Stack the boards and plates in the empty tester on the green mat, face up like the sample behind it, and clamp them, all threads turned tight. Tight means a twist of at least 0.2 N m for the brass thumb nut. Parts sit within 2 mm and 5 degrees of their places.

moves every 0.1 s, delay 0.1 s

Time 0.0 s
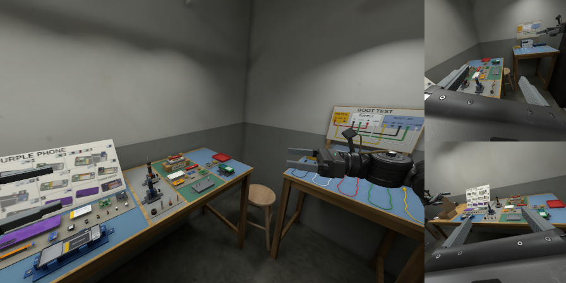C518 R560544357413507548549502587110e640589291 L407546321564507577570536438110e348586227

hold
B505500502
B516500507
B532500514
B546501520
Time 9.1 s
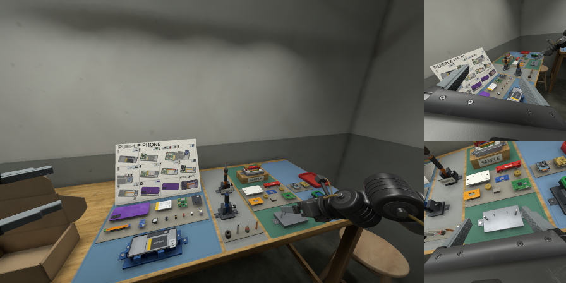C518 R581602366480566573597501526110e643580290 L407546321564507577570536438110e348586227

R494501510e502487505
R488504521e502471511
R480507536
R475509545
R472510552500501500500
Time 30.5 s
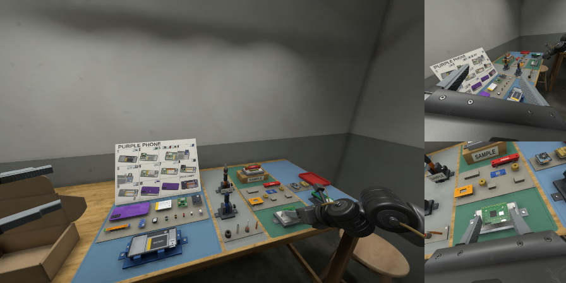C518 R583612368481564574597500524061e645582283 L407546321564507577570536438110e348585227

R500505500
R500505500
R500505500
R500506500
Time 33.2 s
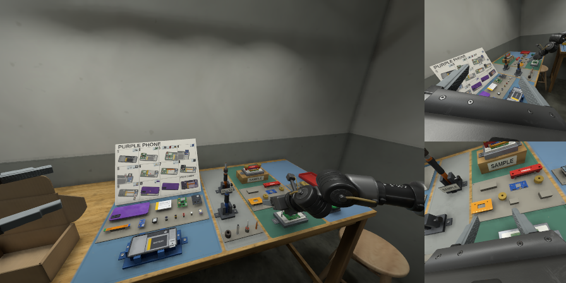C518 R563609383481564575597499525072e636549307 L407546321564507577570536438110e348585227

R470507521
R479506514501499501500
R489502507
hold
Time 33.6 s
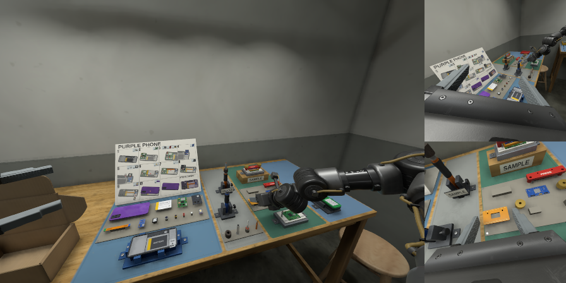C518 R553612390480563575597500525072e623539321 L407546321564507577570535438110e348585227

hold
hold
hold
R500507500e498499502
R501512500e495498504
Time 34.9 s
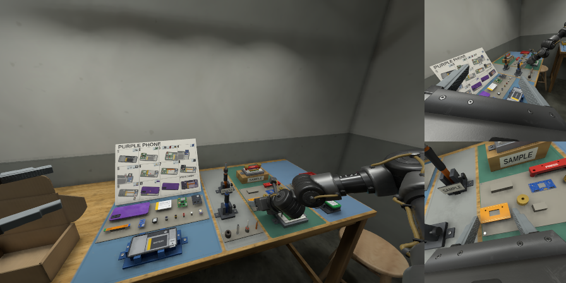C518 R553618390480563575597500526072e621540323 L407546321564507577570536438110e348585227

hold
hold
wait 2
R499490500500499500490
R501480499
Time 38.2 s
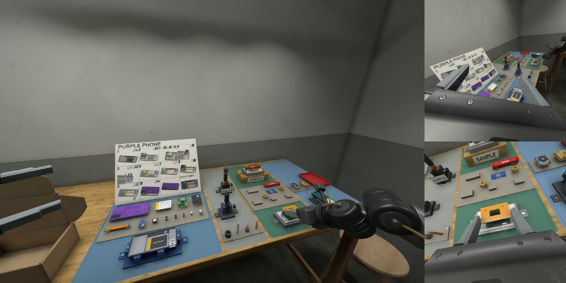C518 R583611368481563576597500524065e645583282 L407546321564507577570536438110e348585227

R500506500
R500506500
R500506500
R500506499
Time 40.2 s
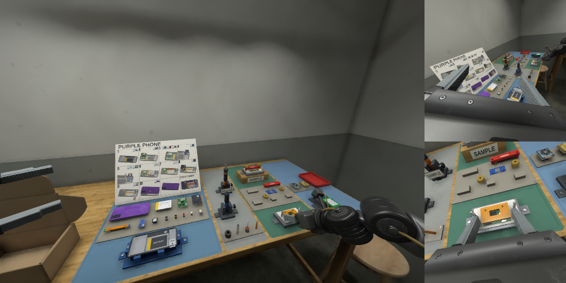C518 R583616368481562576597500524070e645587280 L407546321564507577570536438110e348585227

R498472507
R496472516
R494482531
R493496544
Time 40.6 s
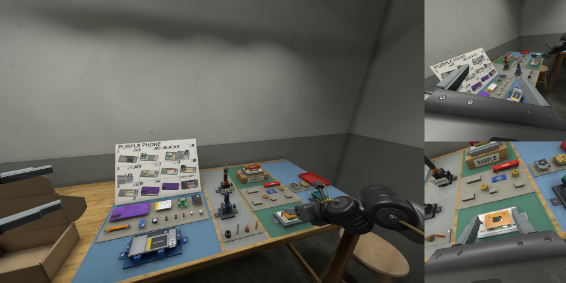C518 R583607371481562576597500524070e645579285 L407546321564507577570536438110e348585228

R495506552
R497510554
R498511553500500500500
R499511552e479455537
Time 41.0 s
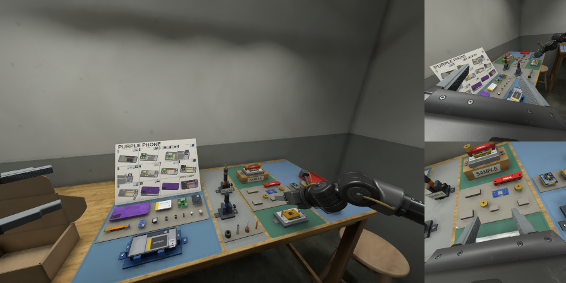C518 R580608389481563575597500524070e642563297 L407546321564507577570536438110e348585227

R499511550500500500500e474461538
R498511547500500500500e472472537
R498509538
R499506526500500500500
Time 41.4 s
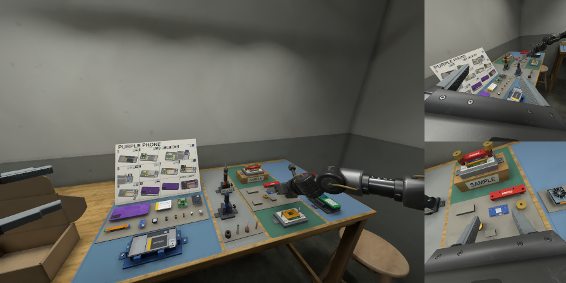C518 R580612408481563575597500524070e633548311 L407546321564507577570536438110e348585227

R500503513
R501501505
hold
hold
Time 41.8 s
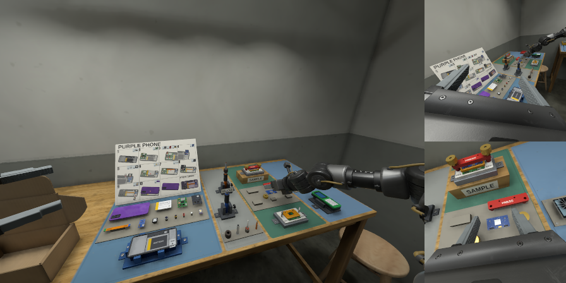C518 R579614415481564575597500524070e628545317 L407546321564507577570536438110e348585227

hold
R500507500
R500515500
R500519500e494500507
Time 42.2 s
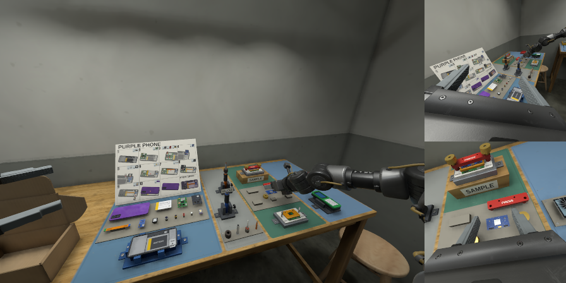C518 R579615415481563575597500524070e628545317 L407546321564507577570536438110e348585227

R500517500e494497506
R500510500
hold
R501501499500500500480
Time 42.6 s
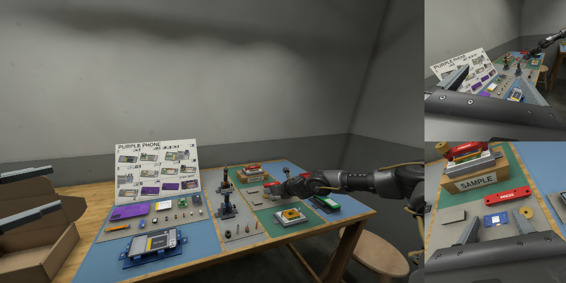C518 R579620415481563575597500524070e626545319 L407546321564507577570536438110e348585227

hold
hold
hold
hold
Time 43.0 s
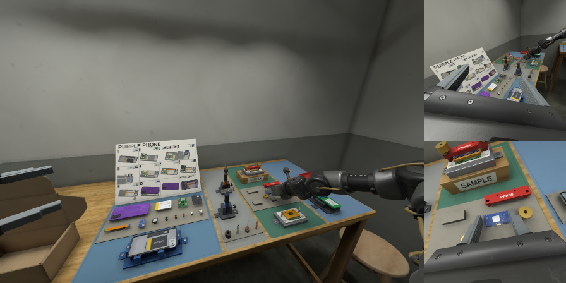C518 R580620415481563575597500524057e626545319 L407546321564507577570536438110e348586227

hold
hold
R500501500499500500490
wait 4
R500490500
R500478499
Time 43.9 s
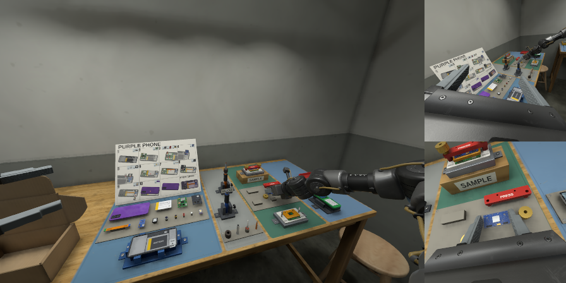C518 R580620415481563575597500524057e626545319 L407546321564507577570536438110e348586227

R500463491
R501459478
R503469461
R504484448
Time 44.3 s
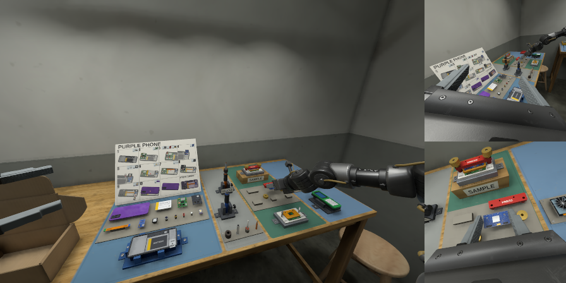C518 R580609411481564575597500524057e630543314 L407546321564507577570535438110e348585227

R504497441500499500500
R503501440e522572461
R502502440e513573466
R503502444
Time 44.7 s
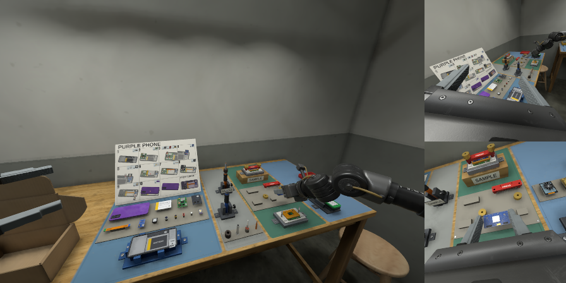C518 R581605391480563575597501525057e642562298 L407546321564507577570536438110e347586227

R503504457
R503507471e502523483
R502507485e502509490
hold
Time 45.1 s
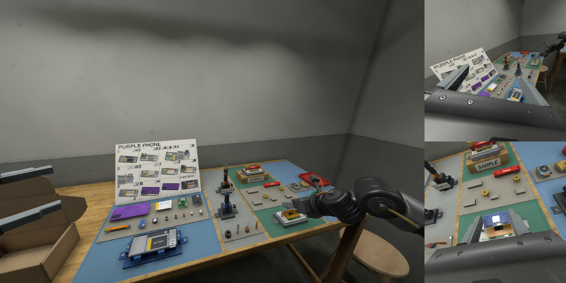C518 R582606374480563575597500525057e643580289 L407546321564507577570536438110e348586227

hold
hold
hold
hold
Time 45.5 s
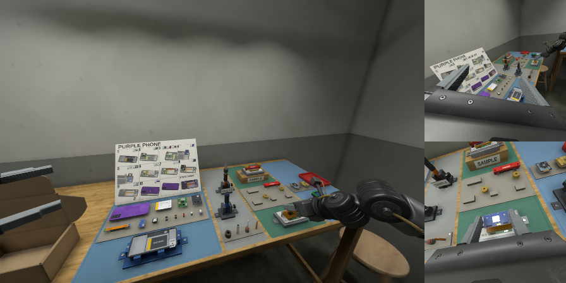C518 R582607372481564575597500525057e644580288 L407546321564507577570536438110e348585227

R500502501
R499504501
R500505501
R500505500
R500505500
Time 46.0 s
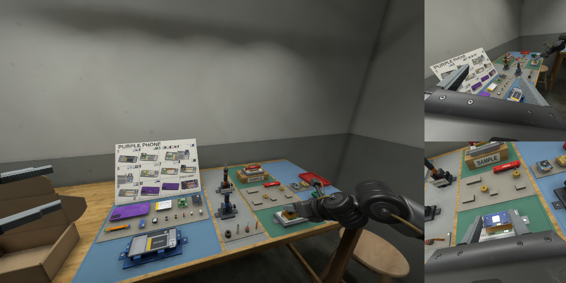C518 R582609372481564575597500525057e644581288 L407546321564507577570536438110e348585227

R500506500
R500506500
R500506500
R500505500
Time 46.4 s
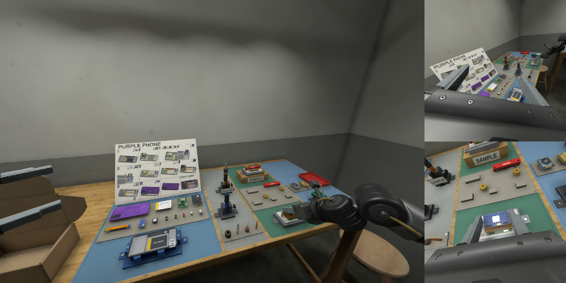C518 R582611372481564575597500525057e644583287 L407546321564507577570536438110e348585227

R500505500
R500505500
R500506499
R500506499
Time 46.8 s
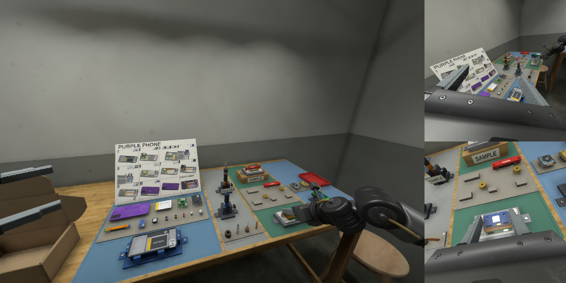C518 R582613373481563575597500525057e643585286 L407546321564507577570536438110e348585227

R500506500
hold
hold
R500501500500500500510
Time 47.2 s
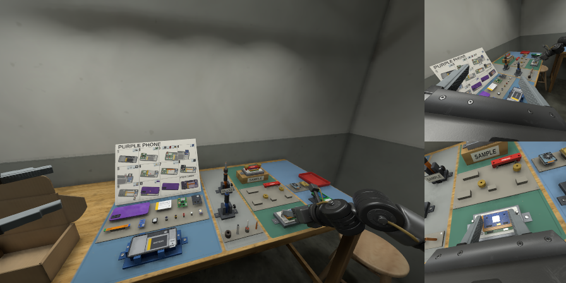C518 R582614372481563575597500525057e643586285 L407546321564507577570536438110e348585227

R500500500500499500504
hold
R500500500500500500497
hold
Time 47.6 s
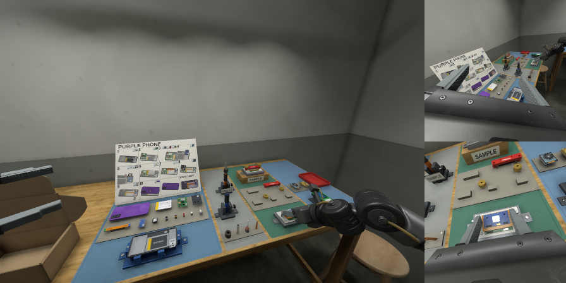C518 R582614372480563575597500525059e643587285 L407546321564507577570536438110e348585227

hold
hold
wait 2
R500500500500500500503
hold
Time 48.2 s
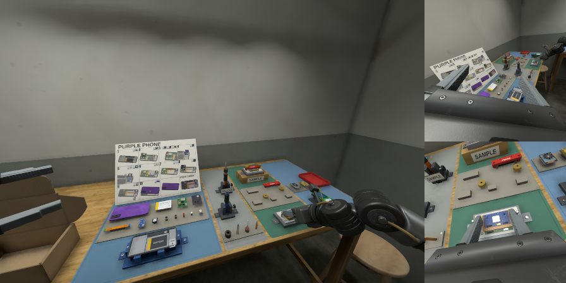C518 R582614372481563575597500525059e643586285 L407546321564507577570536438110e348585227

hold
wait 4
R500489500
R500477502
R497467514
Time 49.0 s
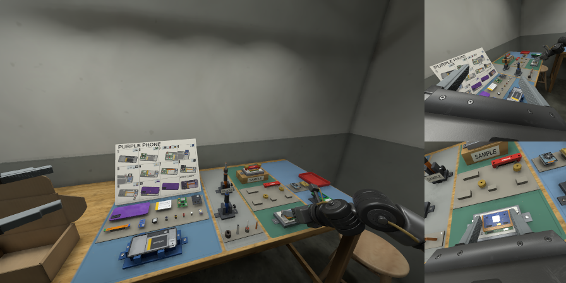C518 R582614372481564575597500525061e643586286 L407546321564507577570536438110e348585227

R494468528
R495482545
R500496556500500500540
R505506561500500500540
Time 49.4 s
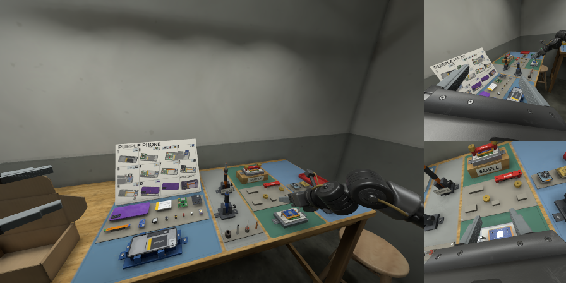C518 R580603382481563575597500525062e643569295 L407546321564507577570536438110e348585227

R508508562501499500540e482446531
R507508561501499500540e475453535
R507509561501500500531
R506508560
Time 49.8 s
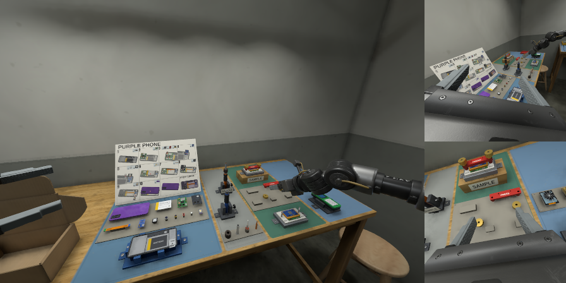C518 R582605405480564575597500525093e636548307 L407546321564507577570536438110e348585227

R506509556501500500500
R505512542
R504514526
R503511511
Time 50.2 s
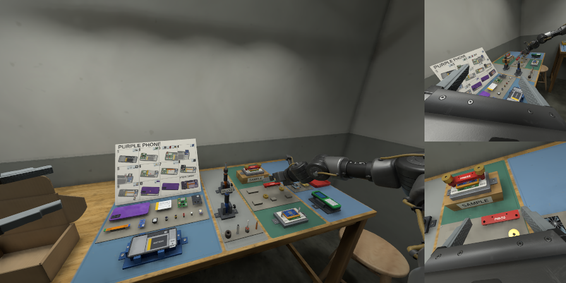C518 R584609426480563575597500525110e623540321 L407546321564507577570535438110e348585227

hold
hold
hold
R500501500
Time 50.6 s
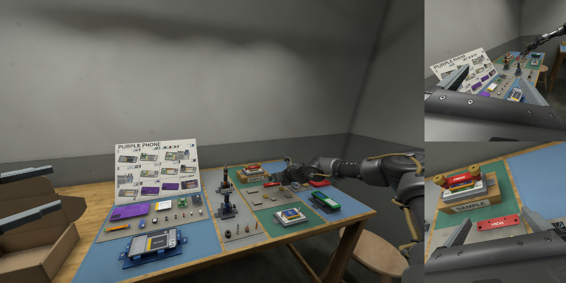C518 R585611429480563575597500525110e621541324 L407546321564507577570536438110e348585227

hold
hold
hold
R500504500
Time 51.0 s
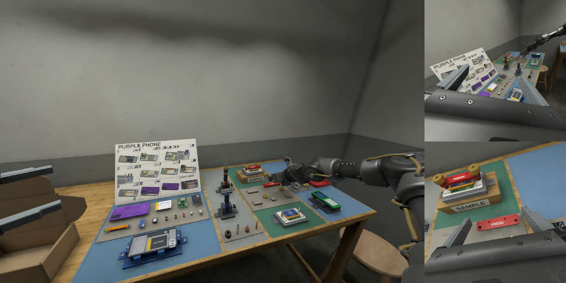C518 R585612429480563575597500525110e621541324 L407546321564507577570536438110e348585227

R500510500
R500514500
R500514499
R500512499e496501504
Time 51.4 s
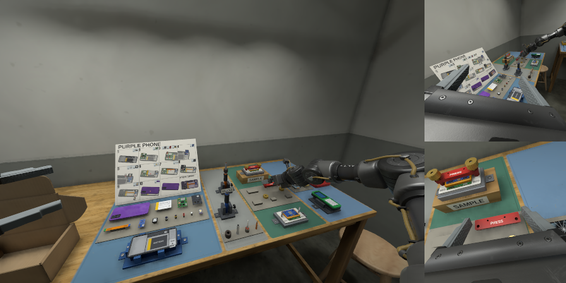C518 R585615429481563575597500525110e620542325 L407546321564507577570536438110e348585227

R500511499e496501504
Re496498503
hold
hold
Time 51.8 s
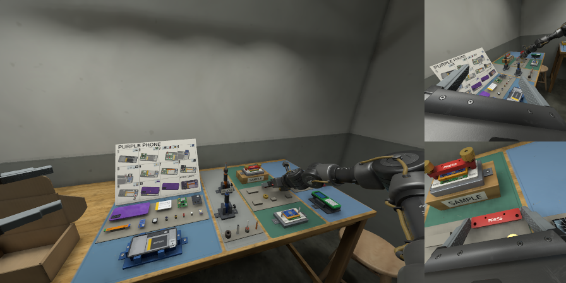C518 R585619429481563575597500525110e619543326 L407546321564507577570536438110e348585227

R500500500
R500500500500500500486
hold
hold
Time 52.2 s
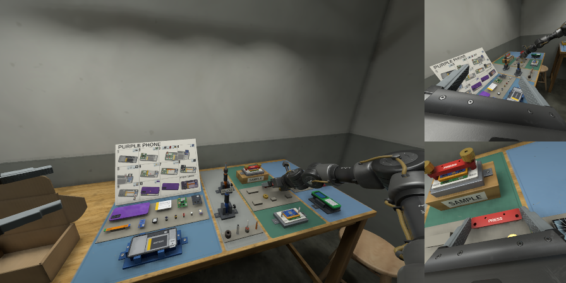C518 R585619429480563575597500525103e619542326 L407546321564507577570536438110e348585227

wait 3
R500489500500500500490
R500477498
R499463489
R499460476
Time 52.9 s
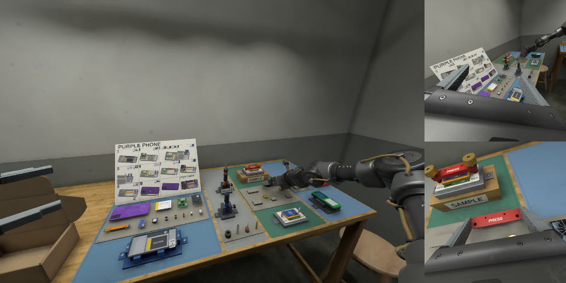C518 R585615428480563575597500525103e619541325 L407546321564507577570536438110e348585227

R498470460
R498486447
R497498440e541534456
R497501439
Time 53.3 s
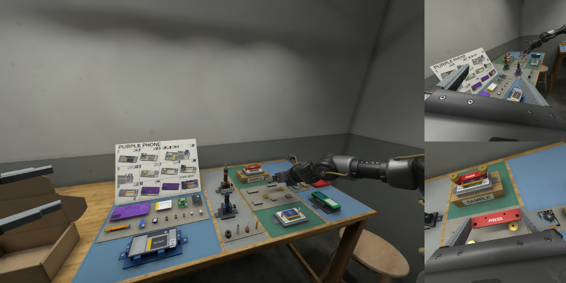C518 R585604415481563576597500525103e630539313 L407546321564507577570536438110e348586227

R495501438
R494501438e519591466
R494501440
R498503444e502555477
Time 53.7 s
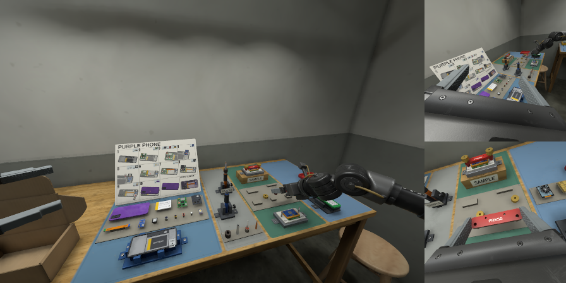C518 R582604392480562576597500526103e642566298 L407546321564507577570536438110e347585227

R499505457e504527480
R500507470e505511483
R500506485e504502490
R500503494e502501496
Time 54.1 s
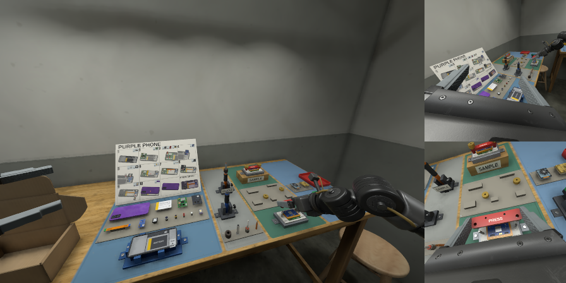C518 R582605375480562576597500525103e643581290 L407546321564507577570536438110e348585227

Re501499499
hold
hold
hold
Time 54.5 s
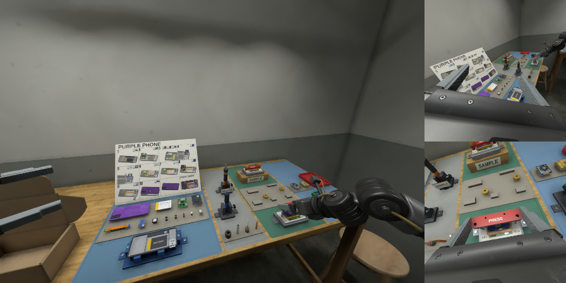C518 R582606373480563575597500525103e643581289 L407546321564507577570536438110e348585227

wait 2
R500502500
R500504500
R500506500
R500506500
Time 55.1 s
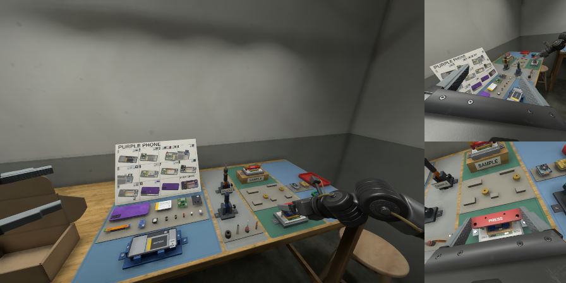C518 R582607373480563575597500525103e643581288 L407546321564507577570536438110e348586227

R500506500
R500505500
R500505500
R500506500
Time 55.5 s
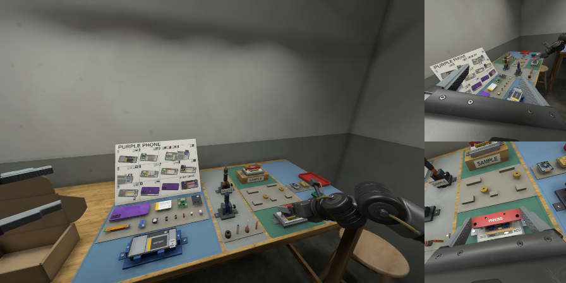C518 R582609373480563575597500525103e643583288 L407546321564507577570536438110e348586227

R500506500
R500506500
R500505500
R500506499
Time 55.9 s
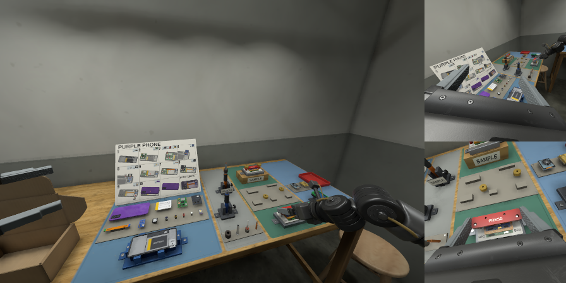C518 R582612373480563575597500525103e643585287 L407546321564507577570536438110e348586227

R500506499
R500506500
R500506500
R500505500
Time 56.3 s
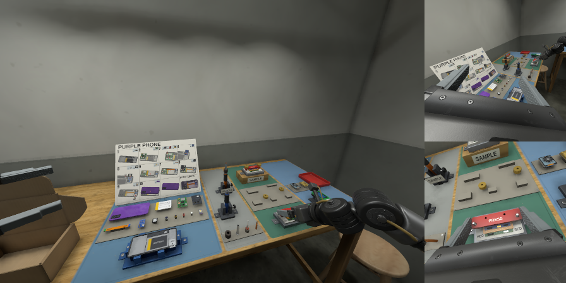C518 R582614373480563575597500525103e643587286 L407546321564507577570536438110e348586227

R500504500
R500501500
hold
hold
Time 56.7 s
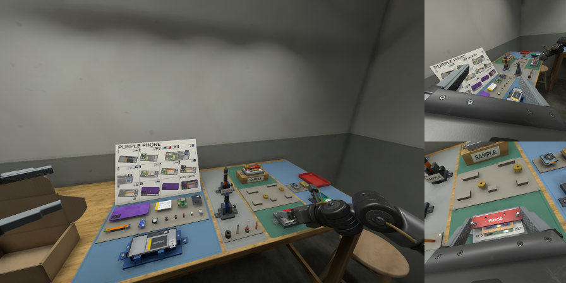C518 R582615373480563575597500525103e642589285 L407546321564507577570536438110e348586227

R500500500500500500510
hold
hold
R500499500
hold
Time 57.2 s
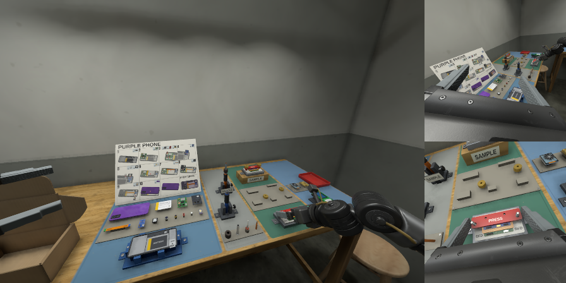C518 R582615373480563575597500525110e642589285 L407546321564507577570536438110e348586227

hold
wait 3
R500489500
R501480504
R505477519
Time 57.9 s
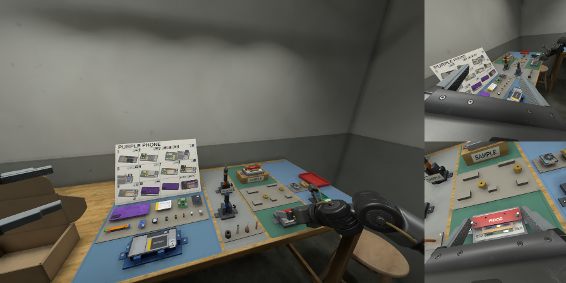C518 R582614373480563575597500525110e642588286 L407546321564507577570536438110e348586227

R509485535
R513495549499500500500
R515503554499500500460e499460521
R516506556499500500460
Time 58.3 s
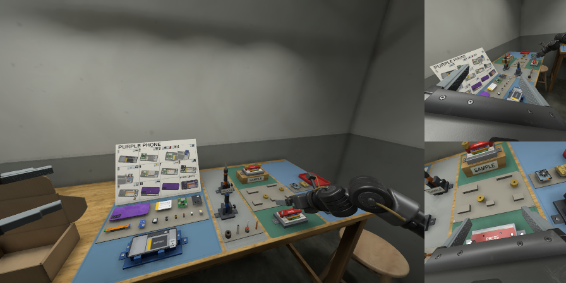C518 R585608385480563575597500525110e643578292 L407546321564507577570536438110e348586227

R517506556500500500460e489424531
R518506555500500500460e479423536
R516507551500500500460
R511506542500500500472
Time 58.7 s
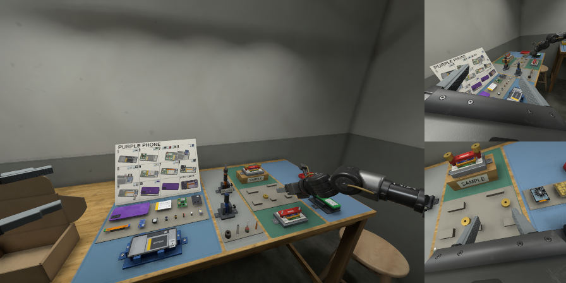C518 R591610406481564574597500525063e639552303 L407546321564507577570536438110e348585227

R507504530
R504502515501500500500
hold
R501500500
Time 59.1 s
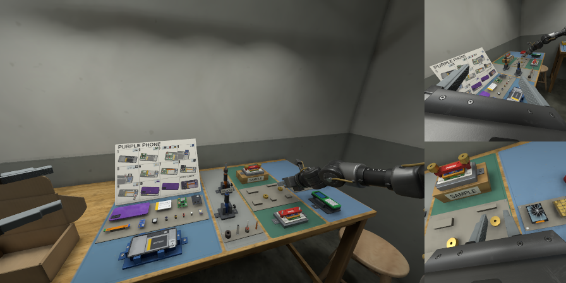C518 R594612418480564574597500525035e630542313 L407546321564507577570536438110e348585227

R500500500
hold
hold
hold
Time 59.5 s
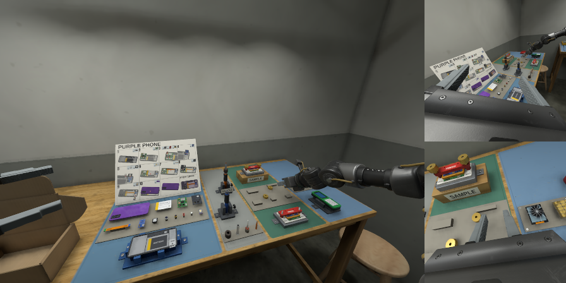C518 R594612418481564574597500525035e630542313 L407546321564507577570536438110e348585227

hold
R492500501
R483500503
R472500505
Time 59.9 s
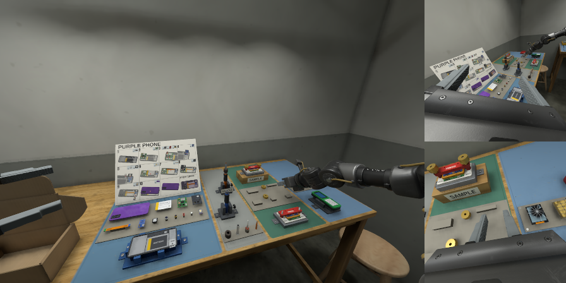C518 R594612419481564574597500525035e630542314 L407546321564507577570536438110e347586227

R467499506
R470499506
R478500504
R488500502
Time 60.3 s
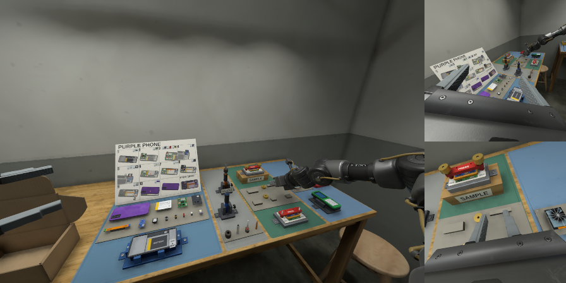C518 R583612421481564574597500525035e624538320 L407546321564507577570535438110e348585227

hold
hold
hold
hold
R499500501500504500500
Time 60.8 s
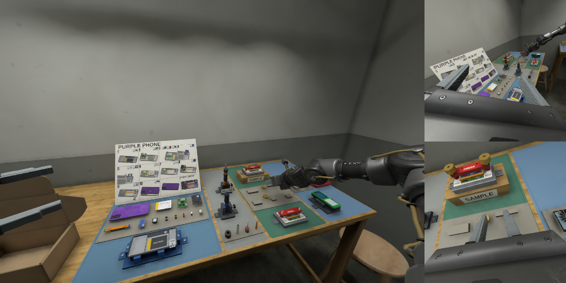C518 R580612421481564574597500525035e621537322 L407546321564507577570536438110e348585227

R497500502500508500500
R494500503500513500500
R492500503500517500500
R491499503500520500500
